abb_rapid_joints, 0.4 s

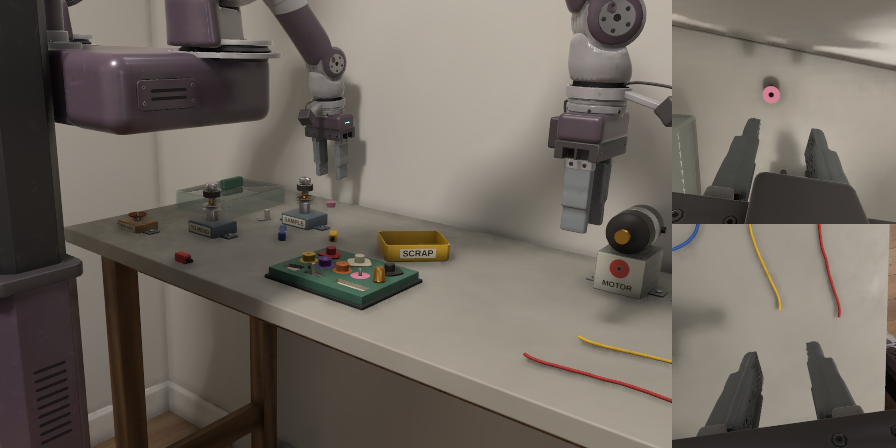R joints 56 57 -11 107 0 26 -145, 297 -543 159, 0 0 -100, -100 2 0, 40. L joints -11 75 1 62 -2 35 12, 597 83 85, 11 0 -99, -2 -100 0, 42. Torso joints 819. Base. Camera -479 -793 356, 75 60 -27, 63 -78 2
T_ROB_R: MoveAbsJ [56.4,57.4,-10.8,107.3,0.0,26.0,-145.2], vmax, fine, tool0;
T_ROB_R: g_MoveTo 40.0;
T_ROB_L: MoveAbsJ [-11.5,74.8,1.4,62.3,-1.9,35.4,12.1], vmax, fine, tool0;
T_ROB_L: g_MoveTo 42.4;
Set_torso [818.5];
Set_base [0.0,0.0,0.0];

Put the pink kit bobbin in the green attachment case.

T_ROB_R: MoveAbsJ [56.4,57.4,-10.8,107.2,0.0,26.0,-145.2], vmax, fine, tool0;
T_ROB_L: MoveAbsJ [-9.3,79.6,-0.2,56.3,-1.9,37.7,9.9], vmax, fine, tool0;
Set_base [-0.2,-0.1,0.0];
